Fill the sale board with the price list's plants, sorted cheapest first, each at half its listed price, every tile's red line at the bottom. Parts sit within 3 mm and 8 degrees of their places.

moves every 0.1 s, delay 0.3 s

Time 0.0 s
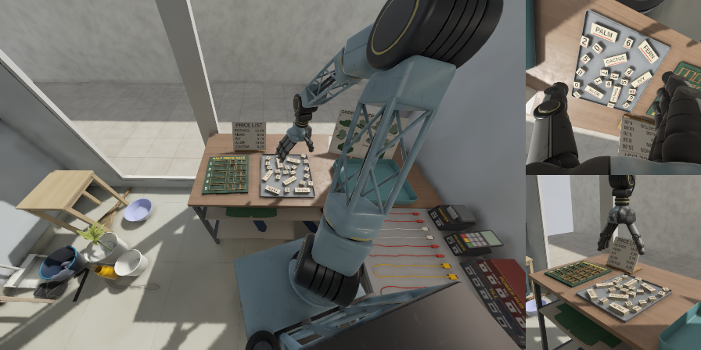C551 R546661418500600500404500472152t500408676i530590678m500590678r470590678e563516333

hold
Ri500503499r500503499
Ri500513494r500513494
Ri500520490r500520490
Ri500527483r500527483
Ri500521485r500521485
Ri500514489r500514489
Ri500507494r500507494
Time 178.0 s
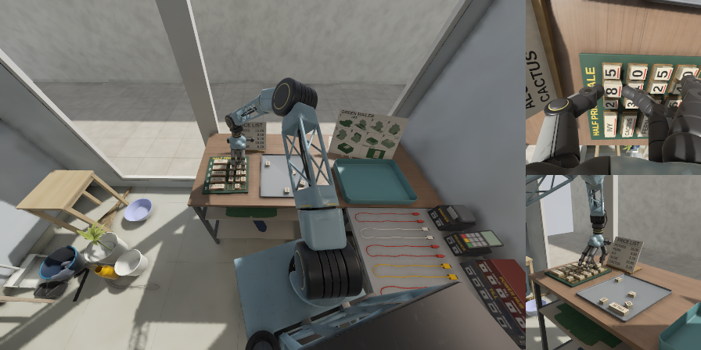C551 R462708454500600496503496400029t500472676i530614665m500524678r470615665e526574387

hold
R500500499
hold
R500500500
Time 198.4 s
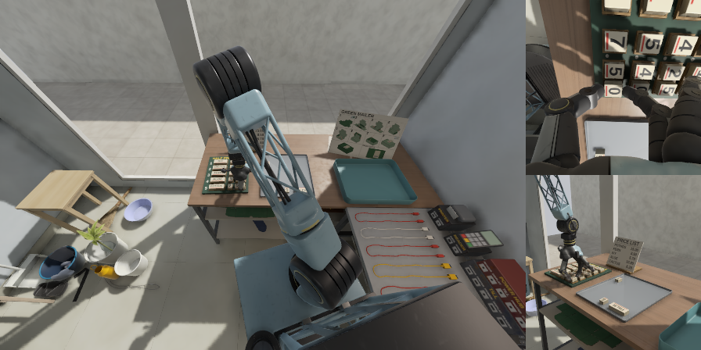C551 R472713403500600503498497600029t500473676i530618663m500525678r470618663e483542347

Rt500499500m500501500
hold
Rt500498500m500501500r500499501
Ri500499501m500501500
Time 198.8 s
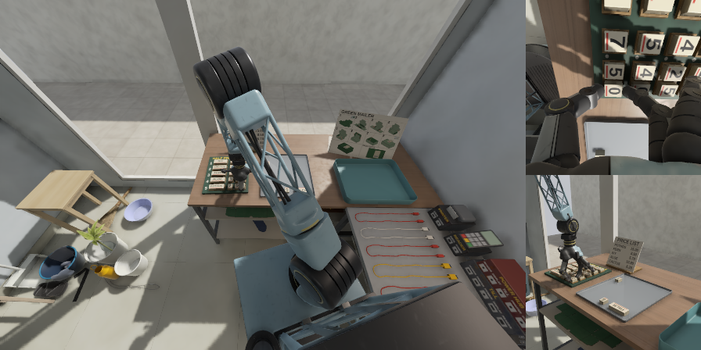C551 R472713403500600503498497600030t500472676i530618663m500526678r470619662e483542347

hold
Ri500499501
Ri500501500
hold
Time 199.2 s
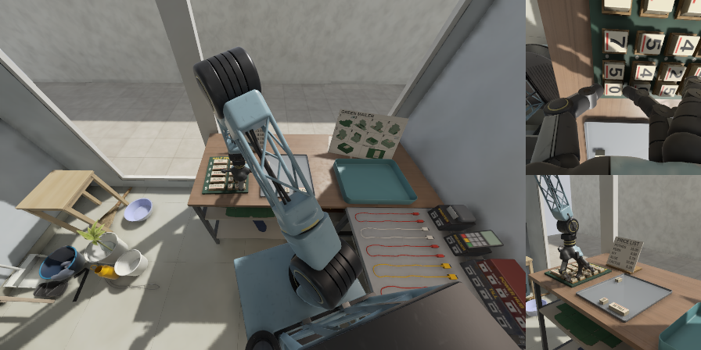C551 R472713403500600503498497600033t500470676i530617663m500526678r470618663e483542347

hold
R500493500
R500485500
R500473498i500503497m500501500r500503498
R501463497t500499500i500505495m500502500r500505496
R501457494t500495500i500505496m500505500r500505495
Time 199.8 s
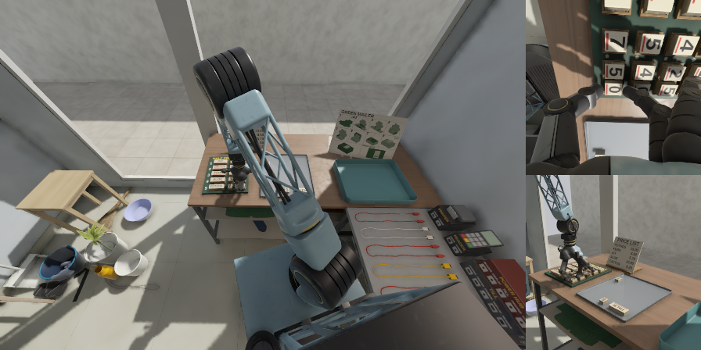C551 R472711403500600503498497600033t500470676i530617663m500527678r470618663e484540345

R500455490t500492500i500509492m500508500r500505496
R501456488t500491500i500508493m500509500
R500460487i500505496
R500470490i500503497
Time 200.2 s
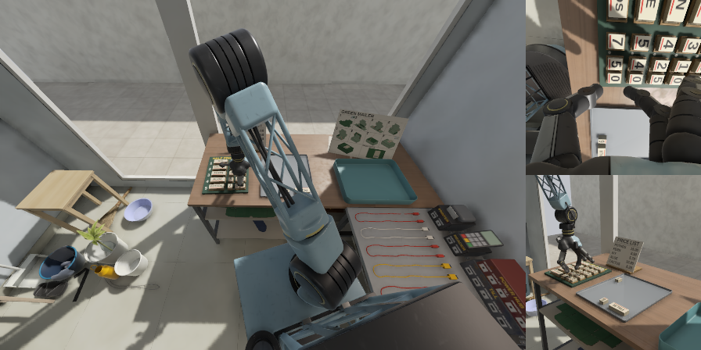C551 R472695401499600504498496600039t500468676i530619662m500530678r470622660e488528333

R501481493
R500491497
hold
hold
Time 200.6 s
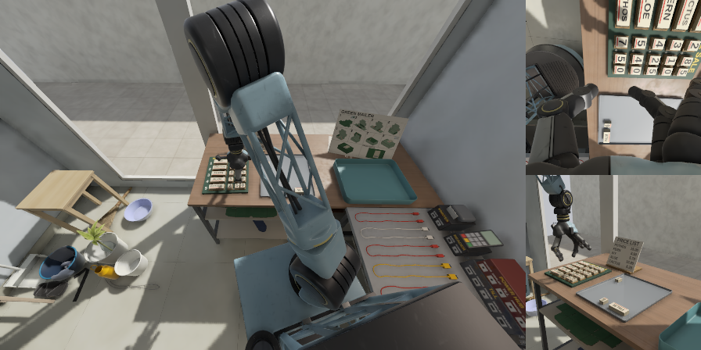C551 R472679396499600504498496600053t500461676i530624658m500537678r470624657e493520323

hold
hold
hold
hold
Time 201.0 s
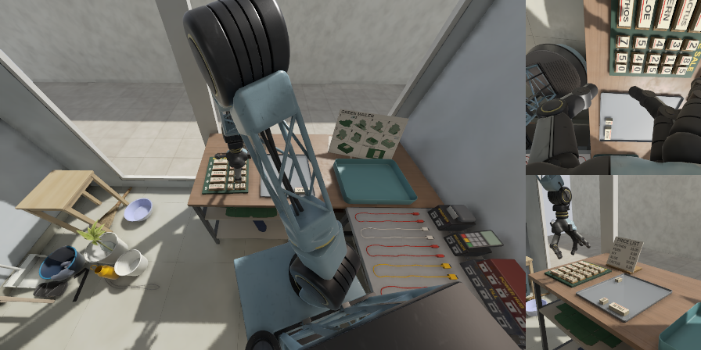C551 R472678395499600503498497600054t500460676i530625657m500538678r470624657e493520322

hold
hold
hold
hold
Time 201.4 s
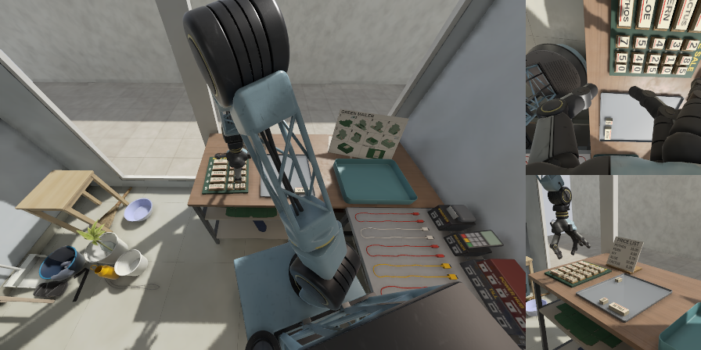C551 R472678395500600503498497600054t500460676i530625657m500538678r470624657e493520322

hold
hold
hold
hold
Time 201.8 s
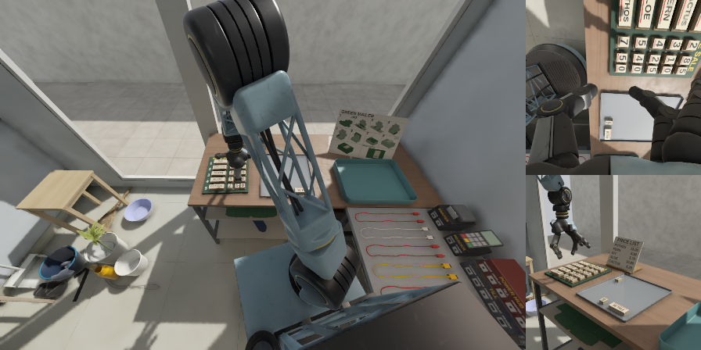C551 R472678395499600503498497600054t500460676i530625657m500538678r470624657e493520322

done
